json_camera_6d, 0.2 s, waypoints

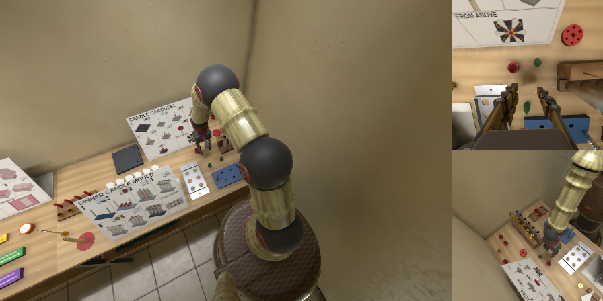R -129 -9 1109, -1 50 87, 91 -36 22, 46. Base. Camera 1853, 0 -50 -87
{"arm": {"position": [-0.129, -0.009, 1.109], "rotation": [-0.423, -0.787, 0.449, 0.906, -0.364, 0.216], "gripper": 0.046}, "base": [0.000, 0.000, 0.000]}

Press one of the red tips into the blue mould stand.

{"arm": {"position": [-0.130, -0.012, 1.104], "rotation": [-0.311, -0.825, 0.472, 0.950, -0.267, 0.160], "gripper": 0.046}, "base": [0.000, 0.000, 0.000]}
